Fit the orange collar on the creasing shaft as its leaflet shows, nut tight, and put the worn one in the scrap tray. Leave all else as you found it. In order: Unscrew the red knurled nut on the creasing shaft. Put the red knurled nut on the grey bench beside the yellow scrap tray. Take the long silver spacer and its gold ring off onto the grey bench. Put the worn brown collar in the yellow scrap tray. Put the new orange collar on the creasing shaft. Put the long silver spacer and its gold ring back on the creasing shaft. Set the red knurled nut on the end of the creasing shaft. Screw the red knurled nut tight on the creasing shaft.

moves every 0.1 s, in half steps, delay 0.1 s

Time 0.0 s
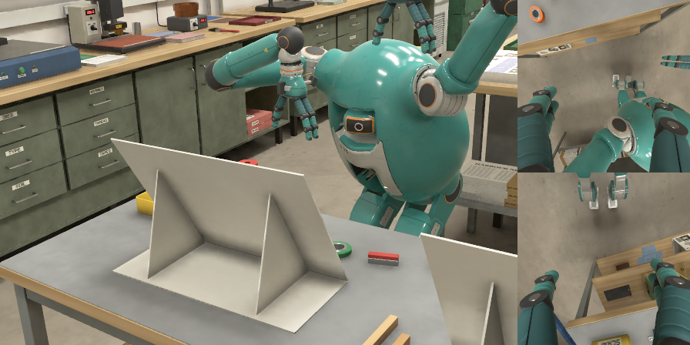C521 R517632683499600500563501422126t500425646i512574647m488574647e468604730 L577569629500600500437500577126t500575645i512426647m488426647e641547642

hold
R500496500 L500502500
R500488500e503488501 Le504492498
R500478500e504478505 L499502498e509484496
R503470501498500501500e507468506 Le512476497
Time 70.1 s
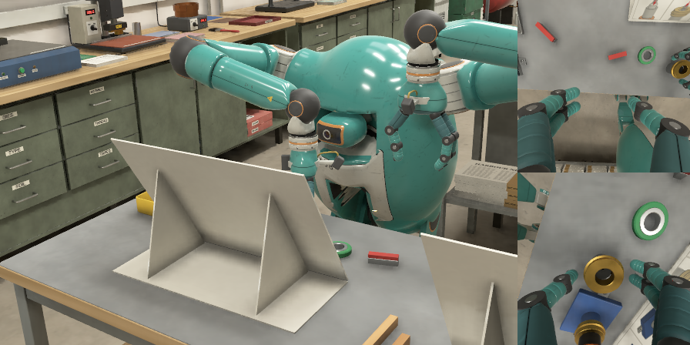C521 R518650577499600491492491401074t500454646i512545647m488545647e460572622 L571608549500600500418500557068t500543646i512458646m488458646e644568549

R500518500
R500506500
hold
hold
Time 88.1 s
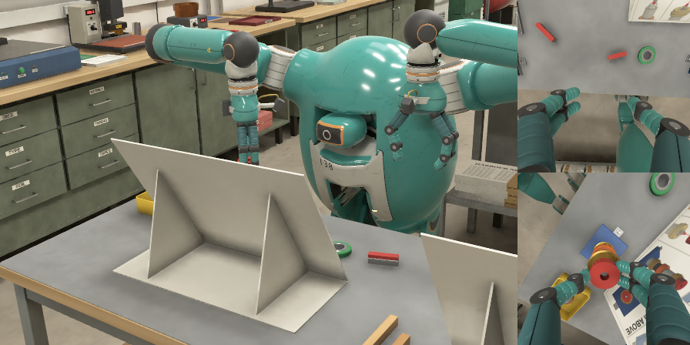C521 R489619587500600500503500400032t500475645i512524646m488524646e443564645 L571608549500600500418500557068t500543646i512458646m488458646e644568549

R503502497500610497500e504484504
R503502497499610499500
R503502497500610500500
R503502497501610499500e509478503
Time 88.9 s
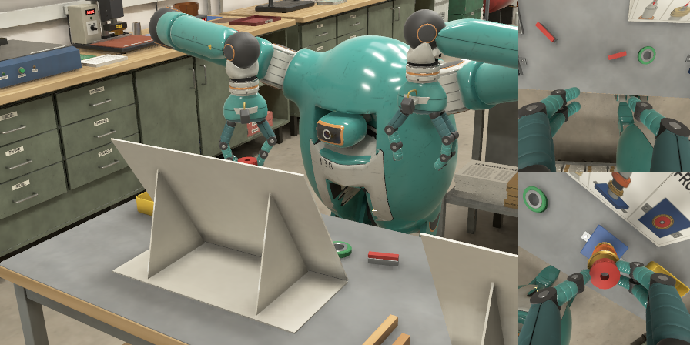C521 R489619587500600500400500504032t500475645i512524646m488524646e446556647 L571608549500600500418500557068t500543646i512458646m488458646e644568549

R500502497499564499500
hold
R500500497500504500500
hold
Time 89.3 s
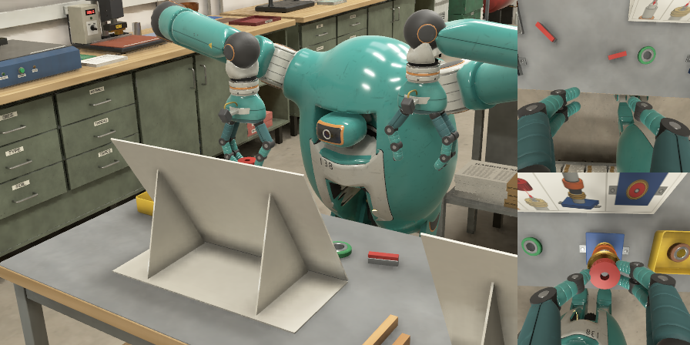C521 R489619587500600500414500550032t500475645i512524646m488524646e447553647 L571608549500600500418500557068t500543646i512458646m488458646e644568549

hold
R501502499499496499500t500523492i500481494m500481494
R501502499499490499500t500508498i500493499m500493499
R500502497500464500500t500499500i500501500m500501500
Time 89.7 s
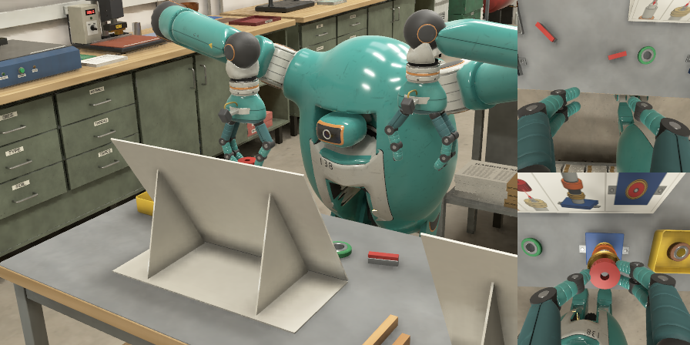C521 R489619587500600500414500550032t500475645i512524646m488524646e447553647 L571608549500600500418500557068t500543646i512458646m488458646e644568549

R499502499500434500500t500498500i500502500m500502500
R499502499500410500500t500497500i500503500m500503500e493514499
R497500500500394500500t500496500i500503500m500503500
R499498501500388500500
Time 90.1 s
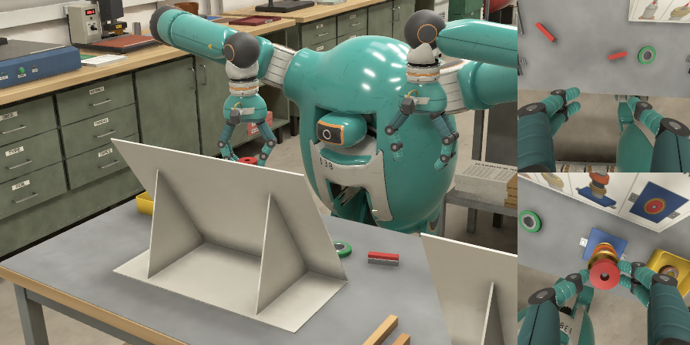C521 R489619587500600500401500510038t500472645i512527646m488528646e446555647 L571608549500600500418500557068t500543646i512458646m488458646e644568549

R499500501500388500500i500502500
R499500501500388500500t500499500i500502500m500502500e493520496
R500500500499388501500t500499500i500502500
R500500500499388501500t500499500
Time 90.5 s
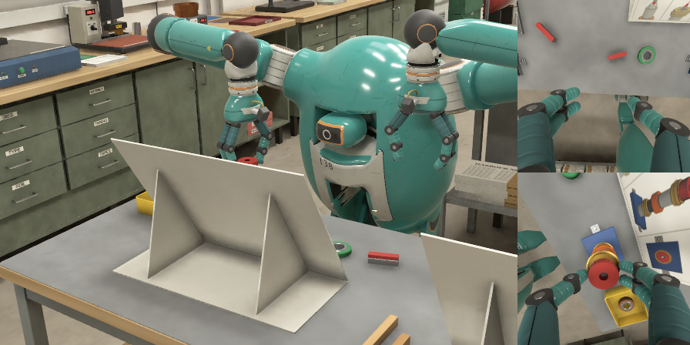C521 R489619587500600500426500433043t500469645i512530646m488530646e444560646 L571608549500600500418500557068t500543646i512458646m488458646e644568549

R500500500500390500500t500499500e496516496
R500500500501388501500
R500500500501390501500
R500502500500388500500e496516496
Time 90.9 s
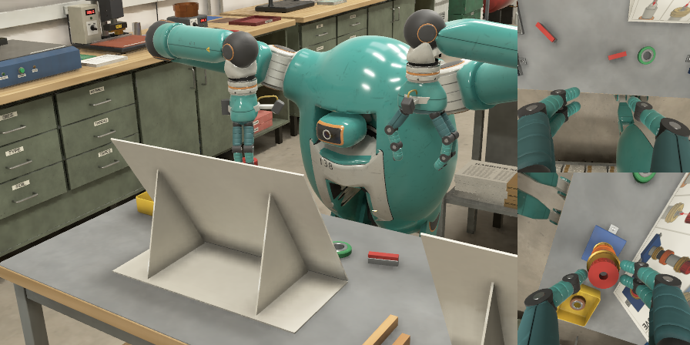C521 R489619587500600500500500400045t500468645i512531646m488531646e443564645 L571608549500600500418500557068t500543646i512458646m488458646e644568549

R500500500500388500500
R500498500499388501500
R500498500499390501500
R501502501500388500500e498514496
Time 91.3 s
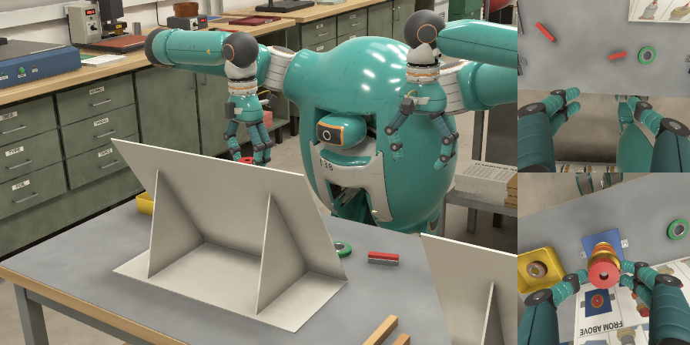C521 R489619587500600500574500433046t500468645i512531646m488531646e442568644 L571608549500600500418500557068t500543646i512458646m488458646e644569549

R500502500500388500500
R500500500499390501500
R500500500499390501500
R500498500501388501500e500512494
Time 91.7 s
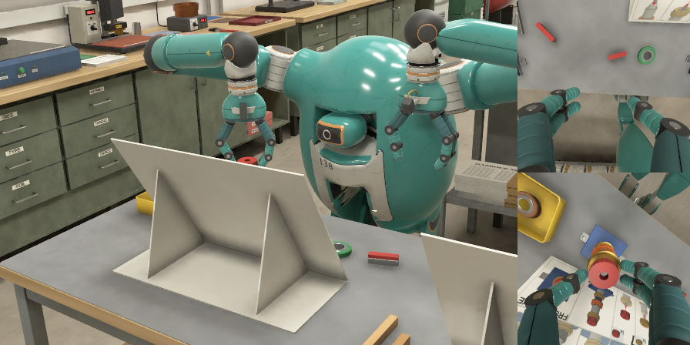C521 R489619587500600500598500520046t500468645i512531646m488531646e441573643 L571608549500600500418500557068t500543646i512458646m488458646e644568549

R500500500501390501500
R500500500499388501500
R500500500499388501500e498514496
R500500500500390500500
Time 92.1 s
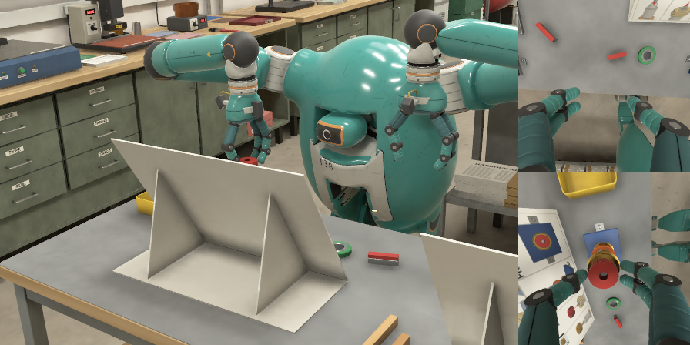C521 R489619587500600500560500580046t500468645i512531646m488531646e441575642 L571608549500600500418500557068t500543646i512458646m488458646e644568549

R500500500500390500500
R500500500500388500500e500512497
R500500500499396501500
R500500500499436501500
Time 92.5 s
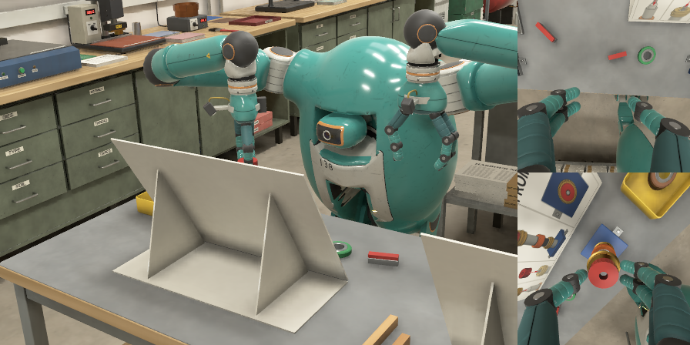C521 R489619587500600500480500598046t500468645i512531646m488531646e441578641 L571608549500600500418500557068t500543646i512458646m488458646e644568549

R500502500500476500500
hold
hold
Rt500503500i500496500m500497500
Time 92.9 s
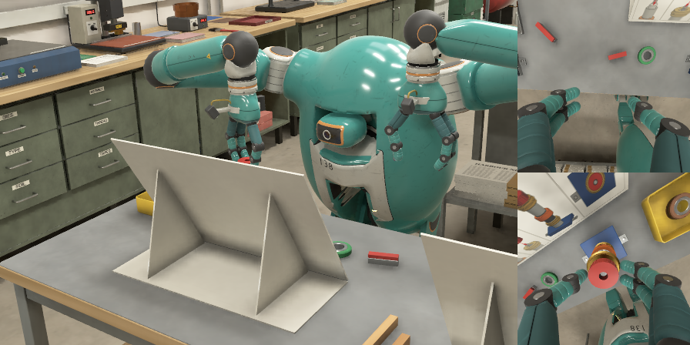C521 R489619587500600500453500588046t500468645i512531646m488531646e441579641 L571608549500600500418500557068t500543646i512458646m488458646e644568549

Rt500504500i500495500m500496500
R500500500500502500500t500504500m500496500
R500500500500506500500t500499500i500495500m500496500
R500500500500518500500m500496500
R500500500500534500500t500506499i500497499
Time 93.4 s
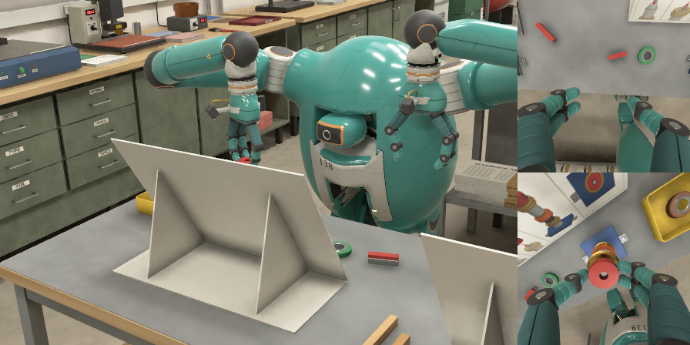C521 R489619587500600500455500589039t500470645i512526646m488527646e441579641 L571608549500600500418500557068t500543646i512458646m488458646e644568549

R500500500500564500500t500519495i500488497m500488497
R501500499500592500500t500530489i500479493m500479493e500482506
R500500500501604499500t500531486i500477491m500476491
R501500501501606499500t500530487i500476491m500476491
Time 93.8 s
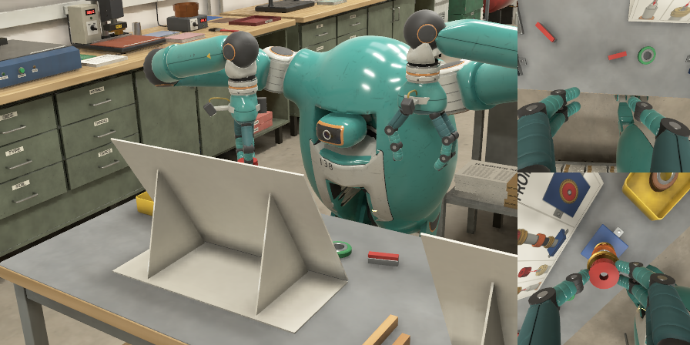C521 R489619587500600500499500600033t500474645i512524646m488524646e441577641 L571608549500600500418500557068t500543646i512458646m488458646e644568549

R501498501500606500500t500528489i500478492m500477492
R501498501500606500500t500526490i500479493m500479493e500482506
R501498501500606500500t500525490i500480493
R501498501500608500500t500524491i500480494m500480494
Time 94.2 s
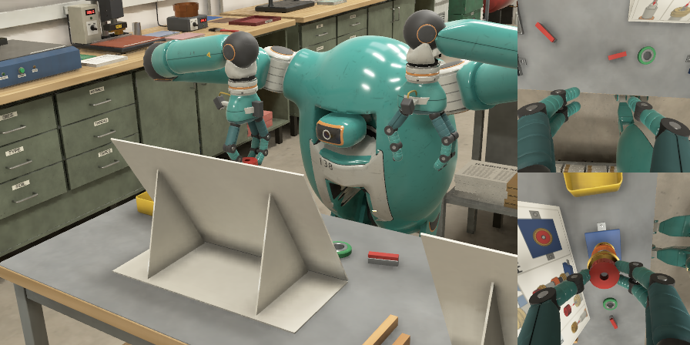C521 R489619587500600500570500571032t500474645i512523646m488524646e441574642 L571608549500600500418500557068t500543646i512458646m488458646e644568549

R500498500500608497500i500481494m500481494e502482507
R500498500500606497500t500523491
R500500500500606500500t500523492i500482494
R501500499500606500500t500522492m500482494
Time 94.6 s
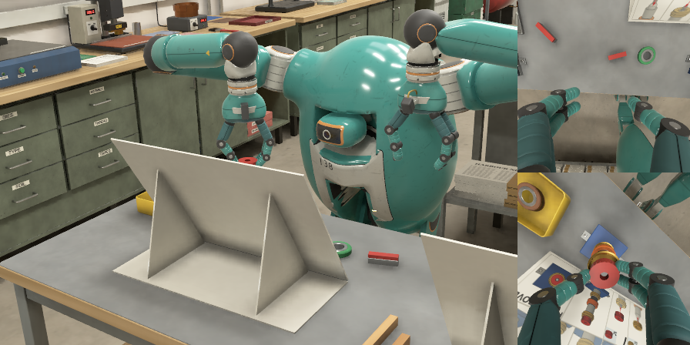C521 R489619587500600500600500499032t500474645i512523646m488524646e441571644 L571608549500600500418500557068t500543646i512458646m488458646e644568549

R501500499500606500500e503480506
R500500500500606500500t500521492i500483494
R500500500501606499500t500521493
R499500499500606497500
